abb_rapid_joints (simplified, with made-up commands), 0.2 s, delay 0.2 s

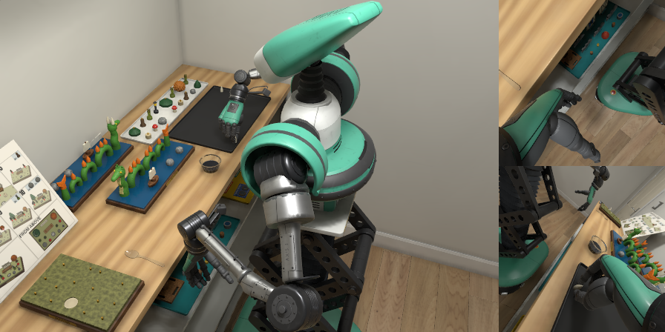R joints 29 82 -45 104 120 -63 -86, 363 -313 20, 0 6 -100, 2 100 6, 1, tips 15 33 124, 16 56 125, 7 44 72, -10 40 63, -21 39 57. L joints -34 45 9 140 45 -94 13, 181 268 -28, -61 10 -78, -74 26 61, 96, tips 15 12 123, 21 -106 124, 4 -106 125, -13 -107 122, -28 -104 102. Torso joints 291. Base. Camera -190 1032 1035, 27 -74 -62, -94 -35 1
T_ROB_R: MoveAbsJ [28.7,82.4,-45.1,103.8,120.5,-62.7,-85.8], v10, fine, tool0;
T_ROB_R: g_MoveTo 1.4;
T_ROB_R: Set_thumb [15.0,33.5,124.3];
T_ROB_R: Set_index [16.1,55.8,125.1];
T_ROB_R: Set_middle [6.6,44.0,71.6];
T_ROB_R: Set_ring [-9.7,40.0,63.1];
T_ROB_R: Set_little [-21.0,38.8,57.1];
T_ROB_L: MoveAbsJ [-34.3,44.6,8.6,140.0,44.9,-94.5,12.9], v10, fine, tool0;
T_ROB_L: g_MoveTo 96.0;
T_ROB_L: Set_thumb [15.0,12.0,123.1];
T_ROB_L: Set_index [21.1,-105.7,124.2];
T_ROB_L: Set_middle [4.0,-106.2,125.3];
T_ROB_L: Set_ring [-12.6,-106.9,121.5];
T_ROB_L: Set_little [-28.1,-104.4,102.2];
Set_torso [291.5];
Set_base [0.0,0.0,0.0];

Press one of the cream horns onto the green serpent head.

T_ROB_R: MoveAbsJ [28.7,82.5,-45.0,103.9,120.8,-62.8,-85.8], v10, fine, tool0;
T_ROB_R: g_MoveTo 0.0;
T_ROB_R: Set_thumb [16.0,42.3,122.5];
T_ROB_R: Set_index [17.2,48.0,123.1];
T_ROB_R: Set_middle [6.6,44.0,66.7];
T_ROB_R: Set_ring [-9.7,40.0,59.7];
T_ROB_R: Set_little [-20.1,39.9,54.4];
Set_base [0.0,0.2,0.0];
